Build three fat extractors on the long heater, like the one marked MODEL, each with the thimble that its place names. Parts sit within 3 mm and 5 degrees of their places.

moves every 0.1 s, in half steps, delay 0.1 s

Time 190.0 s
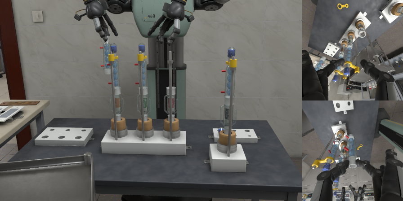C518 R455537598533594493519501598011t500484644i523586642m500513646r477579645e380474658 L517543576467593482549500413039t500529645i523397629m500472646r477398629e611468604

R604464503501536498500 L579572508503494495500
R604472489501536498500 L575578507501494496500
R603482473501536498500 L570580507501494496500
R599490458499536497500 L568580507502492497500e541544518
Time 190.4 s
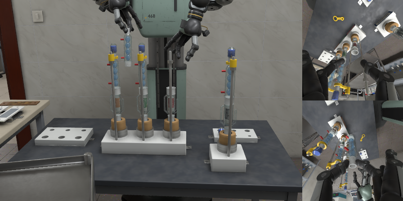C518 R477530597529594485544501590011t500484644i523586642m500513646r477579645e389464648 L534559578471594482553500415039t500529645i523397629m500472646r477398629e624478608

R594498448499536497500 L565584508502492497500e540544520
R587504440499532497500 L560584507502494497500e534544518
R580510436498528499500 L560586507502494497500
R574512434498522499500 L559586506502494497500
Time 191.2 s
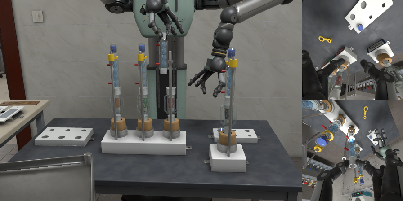C518 R512534571523594475573500568011t500484644i523586642m500513646r477579645e426456620 L561598581478596483561500421039t500529645i523397629m500472646r477398629e640498618

R524522475 L547586506501496498500e516534516
R513522485 L543582505499496497500e508530510
R505520493 L531574504e502528504
R500518500 L521566505
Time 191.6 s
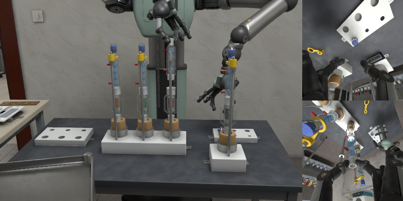C518 R517539566523594475574500568011t500484644i523586642m500513646r477579645e434458615 L572617582480597484564500423039t500529645i523397629m500472646r477398629e643506621

R498510503 L511550502
R498502503 L505536503
R498500503 L501524503
R498500503 L498514503
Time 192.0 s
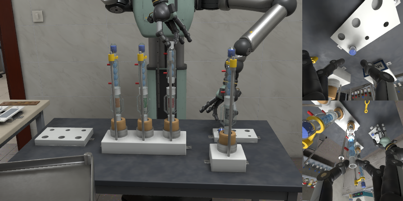C518 R518542566523594474574500568011t500484644i523586642m500513646r477579645e434460614 L574627582480597483564500423039t500529645i523397629m500472646r477398629e642512621

hold
L499500502
hold
hold
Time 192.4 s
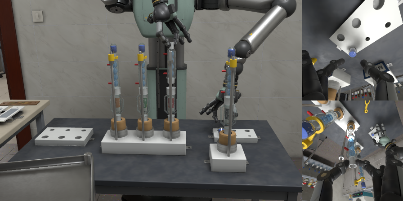C518 R518542566523594474574500568011t500484644i523586642m500513646r477579645e434460614 L574629582480597483564500423039t500529645i523397629m500472646r477398629e642513621

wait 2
L498498503
R495498504 L494498501
R493498503 L494498501
L496498502
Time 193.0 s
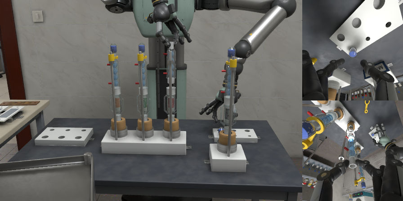C518 R517542566523594474574500568011t500484644i523586642m500513646r477579645e434460614 L574629582480597483564500423039t500529645i523397629m500472646r477398629e642513621

hold
hold
hold
hold
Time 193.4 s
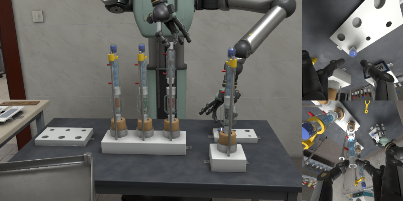C518 R517542566523594474574500568011t500484644i523586642m500513646r477579645e433460614 L574629582480597483564500423039t500529645i523397629m500472646r477398629e642513620

hold
hold
hold
hold
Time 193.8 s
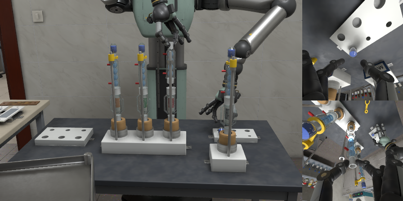C518 R517542566523594474574500568011t500484644i523586642m500513646r477579645e433460614 L574629582480597483564500423039t500529645i523397629m500472646r477398629e642513620

R498504503501498498500
R497510501501494498500
R496514499502492497500
R496514499502492497500
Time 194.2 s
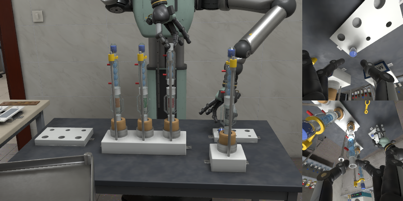C518 R517544566524594476572499570011t500484644i523586642m500513646r477579645e433461614 L574629582480597483564500423039t500529645i523397629m500472646r477398629e642513620

R494512501
R498512503
R499514504
R498514503
